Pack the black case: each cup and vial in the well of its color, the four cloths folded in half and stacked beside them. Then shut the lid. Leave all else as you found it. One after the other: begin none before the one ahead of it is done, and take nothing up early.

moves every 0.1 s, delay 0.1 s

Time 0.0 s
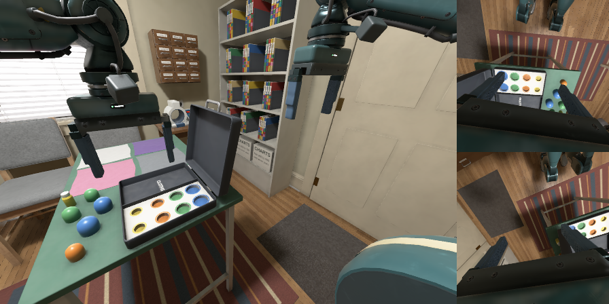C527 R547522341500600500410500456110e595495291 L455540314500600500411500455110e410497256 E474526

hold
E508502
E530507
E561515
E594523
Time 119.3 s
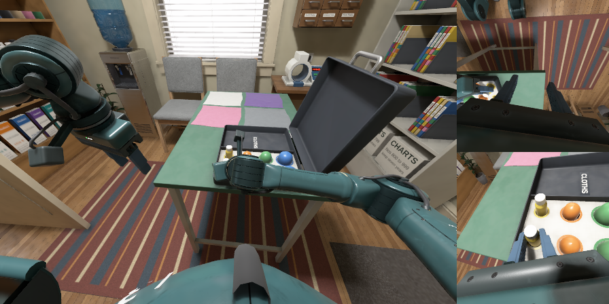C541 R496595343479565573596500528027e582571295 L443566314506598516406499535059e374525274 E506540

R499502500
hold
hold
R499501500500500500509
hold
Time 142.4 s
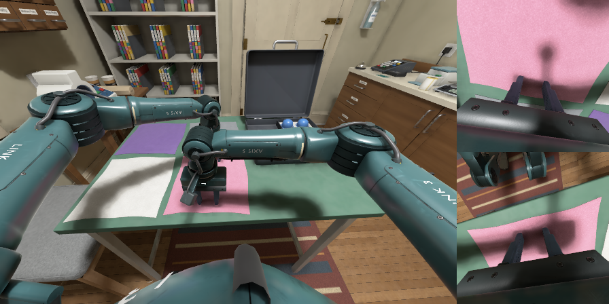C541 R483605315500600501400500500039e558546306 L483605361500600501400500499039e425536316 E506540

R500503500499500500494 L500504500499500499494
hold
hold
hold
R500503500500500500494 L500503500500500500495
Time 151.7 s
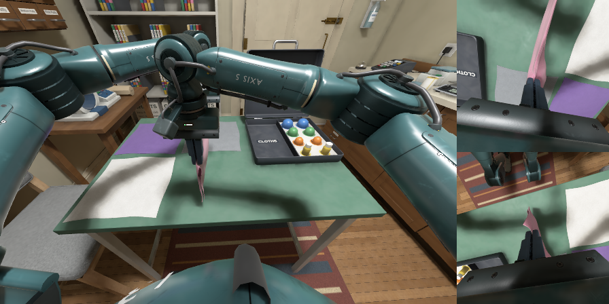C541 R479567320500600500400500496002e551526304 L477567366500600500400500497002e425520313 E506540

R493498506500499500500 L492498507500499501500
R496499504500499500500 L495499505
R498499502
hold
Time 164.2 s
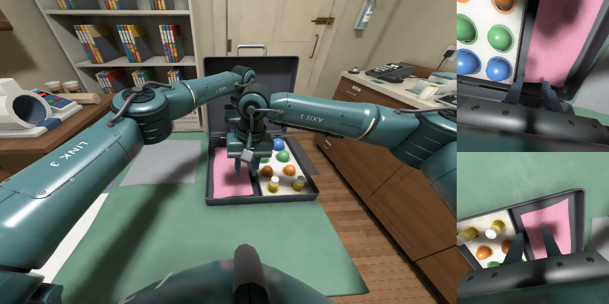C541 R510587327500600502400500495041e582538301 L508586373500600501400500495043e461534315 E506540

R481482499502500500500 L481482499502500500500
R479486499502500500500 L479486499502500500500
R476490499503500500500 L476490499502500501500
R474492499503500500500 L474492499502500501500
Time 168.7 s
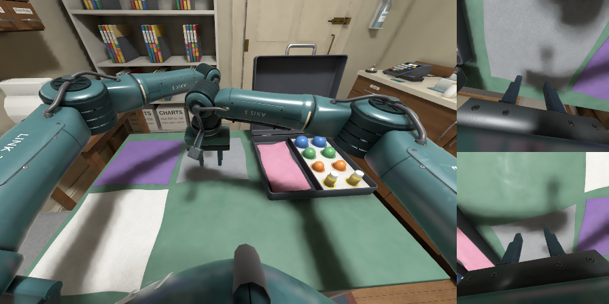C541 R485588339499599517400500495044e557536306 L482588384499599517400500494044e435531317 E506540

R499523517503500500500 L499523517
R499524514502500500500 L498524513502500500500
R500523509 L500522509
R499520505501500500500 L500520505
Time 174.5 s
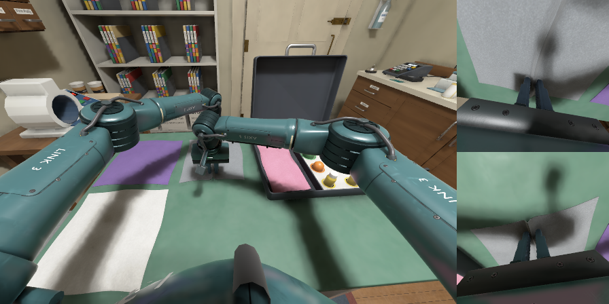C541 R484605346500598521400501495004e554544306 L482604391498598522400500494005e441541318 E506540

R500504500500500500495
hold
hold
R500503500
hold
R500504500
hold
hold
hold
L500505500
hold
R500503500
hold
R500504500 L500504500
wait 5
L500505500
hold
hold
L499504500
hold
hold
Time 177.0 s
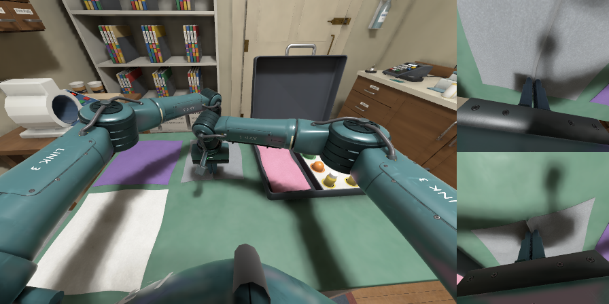C541 R484605346500598521400501495002e554544306 L482604391498598522400500494005e440541318 E506540

R500503500 L500505500
hold
R500504500 L500504500
hold
hold
hold
hold
L500505500
hold
hold
L500504500
hold
hold
hold
R500503500
hold
R500504500 L500505500
hold
L500504500
hold
hold
hold
hold
L500505500
hold
R500503500
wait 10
L500501501
hold
hold
hold
L500501500500500500506
hold
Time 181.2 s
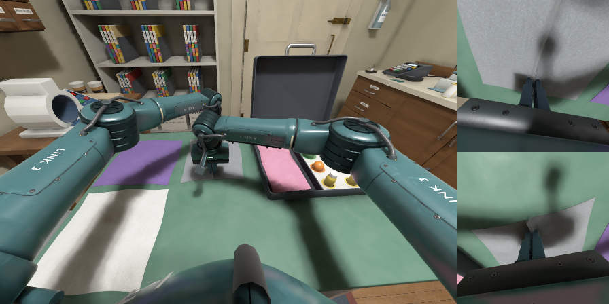C541 R484605346500598521400501495002e554544306 L482604391498598521400500494005e441541318 E506540

hold
hold
L500501501500500500495
L500501501500500500495
L500501500500500500495
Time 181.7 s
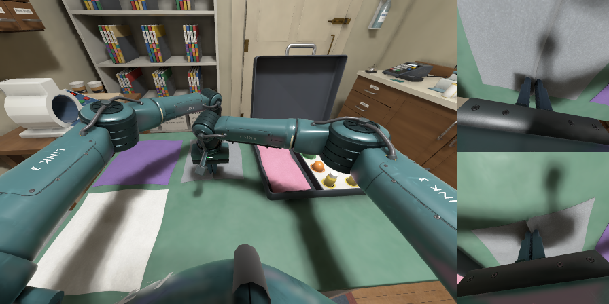C541 R484605346500598521400501495002e554544306 L482604391498598522400499494007e441541318 E506540

L500501500
L500501501500500500495
hold
hold
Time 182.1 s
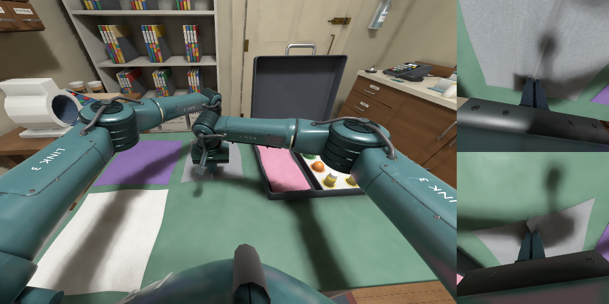C541 R484605346500598521400501495002e554544306 L482604391498598522400499494002e441541318 E506540

hold
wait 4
R500498500 L499498500
R500493500 L499493500
R500485500 L499486500
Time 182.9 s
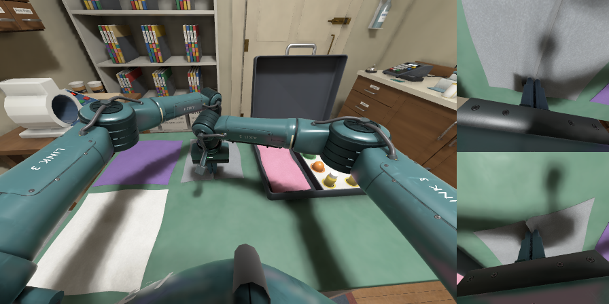C541 R484604346500598521400501495002e555543306 L482603390498598522400499494002e440540317 E506540

R500479500 L500481500
R500477500500499500500 L500479500
R501478500 L500478500
R500478500 L500478500
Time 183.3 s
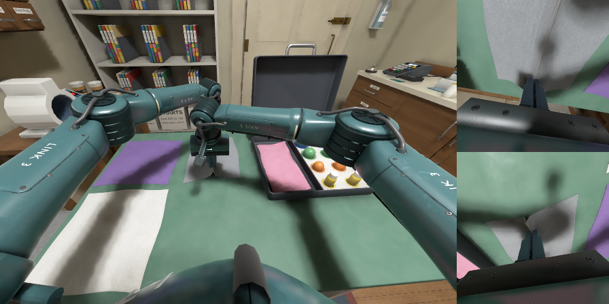C541 R484594346499598521400501494002e555539306 L482594390498598522400500494002e440536317 E506540

R500478500499500500500 L500478500
R500478500 L500479500499500500500
R500478499 L499479499
R500479498 L499479498500499500500
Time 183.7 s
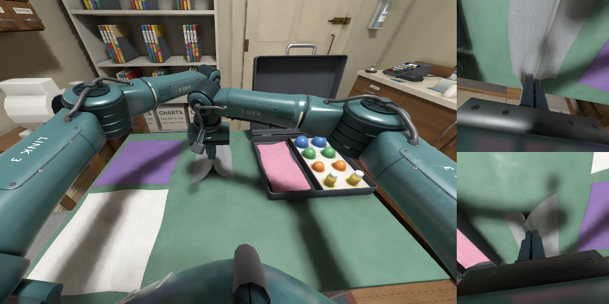C541 R485585346499598520400501494002e555534305 L482585390499598521400500494002e440531317 E506540

R498480496 L498481496
R497482494500499500500 L497483494
R496484491 L495484491
R495486488 L494485488
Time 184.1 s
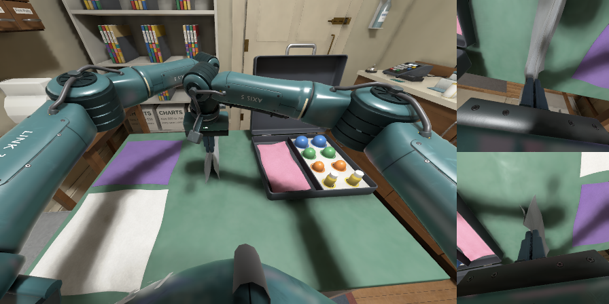C541 R484577343499598520400501493002e554530305 L480577388498598521400500494002e436527316 E506540

R494487486 L493487485
R493488484 L493488484
R492488483 L493488484
R492488483 L493488483
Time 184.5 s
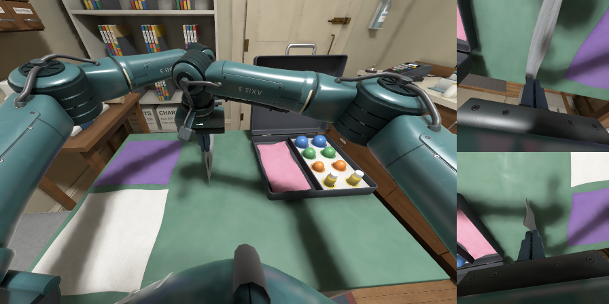C541 R481571337499598521400500493002e553526304 L478572381498598521400500494002e428523314 E506540

R493489483 L492488483
R494490484 L493489485
R494490487 L494491487
R495493490 L495494490
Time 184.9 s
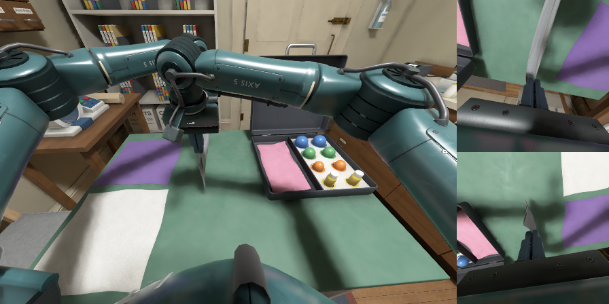C541 R478567330499598521400500493002e552523304 L475567374499598521400500494002e421520312 E506540

R497495492 L497495493
hold
R499499499 L500499499
hold
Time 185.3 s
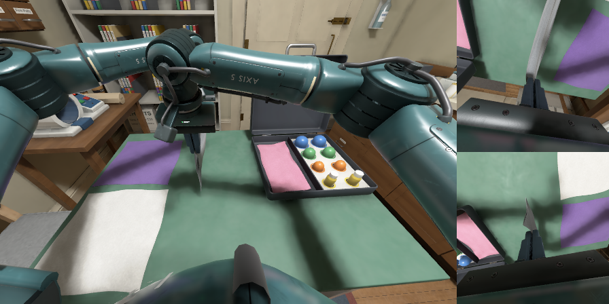C541 R477566328499598520400500493002e551522303 L474566373498598521400500493002e419519311 E506540

hold
hold
hold
L499501501
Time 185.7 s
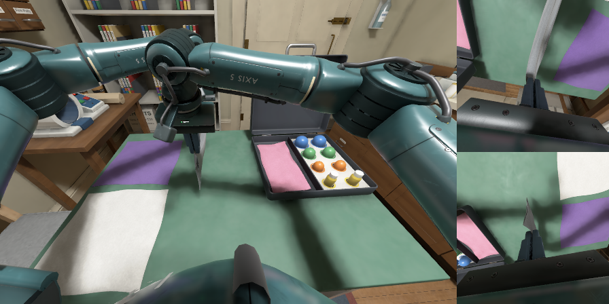C541 R477566328499598520400500493002e551522303 L474566373498598521400500494002e419519311 E506540

hold
hold
hold
hold
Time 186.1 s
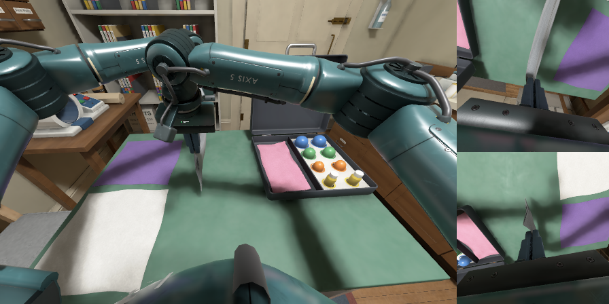C541 R477566328499598520400500493002e551522303 L474566373498598521400500493002e419519311 E506540

hold
hold
B500499500
B501495500
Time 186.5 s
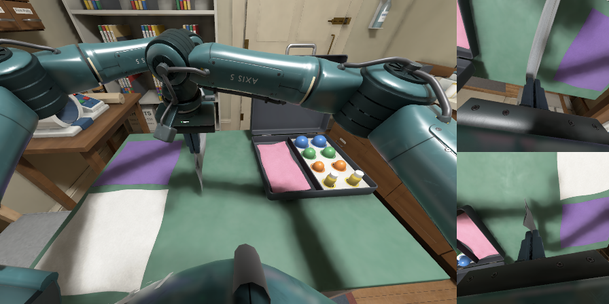C541 R477566328499598520400500493002e551523303 L474566373499598521400500493002e419519311 E506540

B502489500
B502483500
B503478500
B504474499
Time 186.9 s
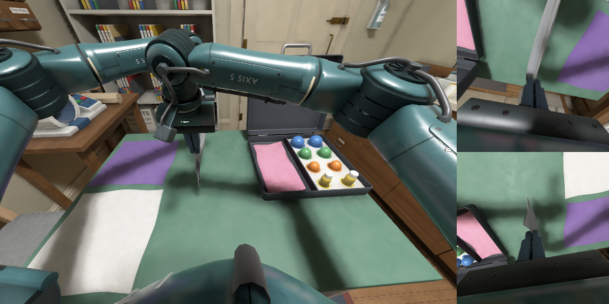C541 R477566328499598521400501493002e551522303 L474566373499598521400500494002e419519311 E506540

B505470499
R501500500 B505466499
B505464500
B505464500
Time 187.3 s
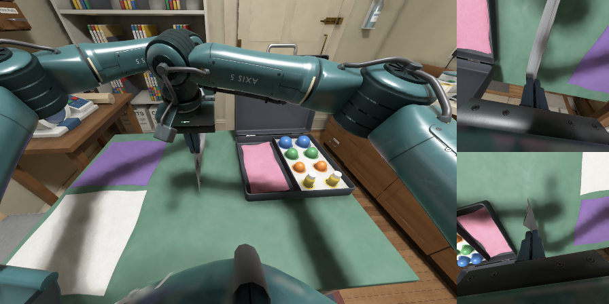C541 R477566328499598520400500493002e551522303 L474566373498598521400500494002e419519311 E506540

B505464500
B505466499
B505468499
B505471499
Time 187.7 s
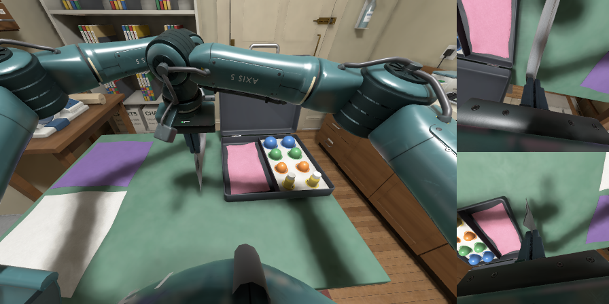C541 R477566328499598520400500493002e551523303 L474566373498598521400500493002e419519311 E506540

B504475500
B503480500
B502485500
B501491500
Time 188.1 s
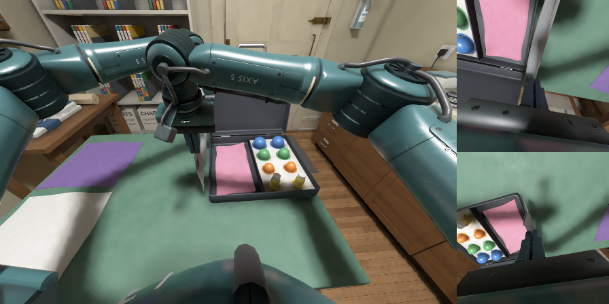C541 R477566328499598520400500493002e551523303 L473566373498598521400500493002e419519311 E506540

hold
hold
hold
hold
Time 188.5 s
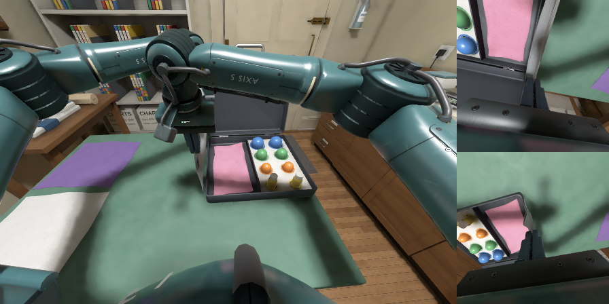C541 R477566328499598520400500493002e551523303 L474566373499598521400500493002e419519311 E506540

hold
R500504500 L500504500
R500508500 L500508500
R500512500 L500512500
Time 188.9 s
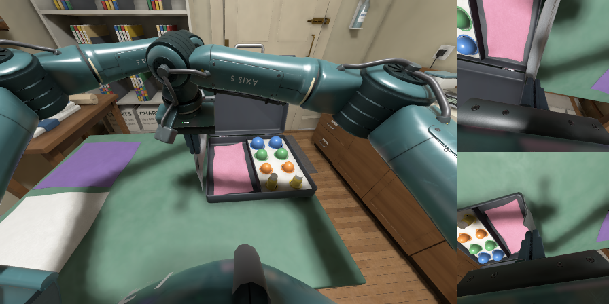C541 R477567328499598520400500493002e551523304 L474568373498598521400500494002e419520311 E506540

R500515500 L500514500
R501516500 L501515500
R502515500 L502515500
R504514500 L505514500
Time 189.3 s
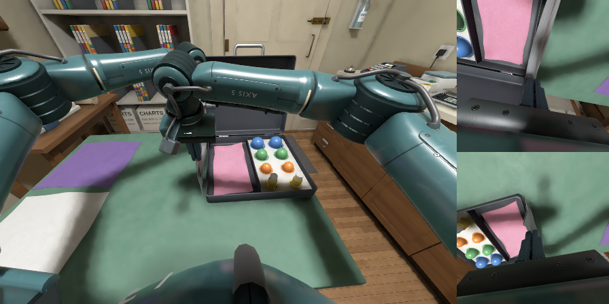C541 R477574328499598520400500493002e552526304 L474574373498598521400500493002e419523312 E506540

R507513500 L508512501
R510510501 L511510501
R512509501 L513510501
R513510500 L513509501
